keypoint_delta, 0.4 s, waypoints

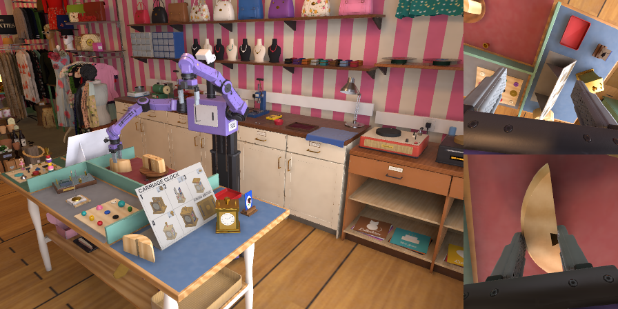R -824 848 2233, 0 100 0, 29 0 96, 47. L -239 367 1832, 0 100 0, 86 0 -51, 94. Base. Camera 934, -1 35 94, 100 2 0

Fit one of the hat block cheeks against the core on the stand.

R511367494501501509497501490 L500500500 B500500500
